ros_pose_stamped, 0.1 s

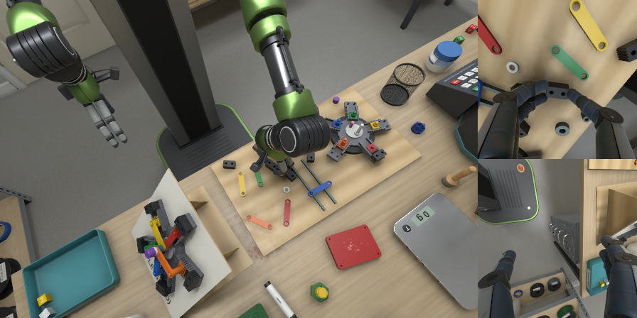R 191 -221 164, 29 0 -96, 96 0 29, 126, tips 0 -75 146, 12 74 147, -12 74 147. L 451 92 33, 2 1 -100, -94 -34 -2, 28, tips 0 23 145, 12 -22 147, -12 -22 147. Base. Camera 685 -86 697, -40 15 -90, 50 86 -8
right_pose: {position: {x: 0.1913, y: -0.2213, z: 0.1636}, orientation: {x: 0.700, y: 0.699, z: 0.106, w: 0.104}}
right_gripper: {position: 0.1261}
right_thumb: {thumb_x: 0.0000, thumb_y: -0.0749, thumb_z: 0.1456}
right_index: {index_x: 0.0115, index_y: 0.0737, index_z: 0.1467}
right_middle: {middle_x: -0.0115, middle_y: 0.0737, middle_z: 0.1467}
left_pose: {position: {x: 0.4512, y: 0.0919, z: 0.0329}, orientation: {x: -0.817, y: 0.576, z: -0.007, w: 0.010}}
left_gripper: {position: 0.0280}
left_thumb: {thumb_x: 0.0000, thumb_y: 0.0229, thumb_z: 0.1454}
left_index: {index_x: 0.0115, index_y: -0.0221, index_z: 0.1468}
left_middle: {middle_x: -0.0115, middle_y: -0.0223, middle_z: 0.1468}
base: {forward: 0.0000, left: 0.0000, turn_left: 0.000}

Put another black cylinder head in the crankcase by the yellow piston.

right_pose: {position: {x: 0.1914, y: -0.2213, z: 0.1636}, orientation: {x: 0.700, y: 0.699, z: 0.106, w: 0.105}}
right_index: {index_x: 0.0115, index_y: 0.0736, index_z: 0.1468}
right_middle: {middle_x: -0.0115, middle_y: 0.0736, middle_z: 0.1468}
left_pose: {position: {x: 0.4512, y: 0.0920, z: 0.0366}, orientation: {x: -0.817, y: 0.576, z: -0.009, w: 0.010}}
left_gripper: {position: 0.0131}
left_thumb: {thumb_x: 0.0000, thumb_y: 0.0186, thumb_z: 0.1441}
left_index: {index_x: 0.0115, index_y: -0.0181, index_z: 0.1456}
left_middle: {middle_x: -0.0115, middle_y: -0.0196, middle_z: 0.1462}
base: {forward: -0.0001, left: 0.0002, turn_left: 0.000}
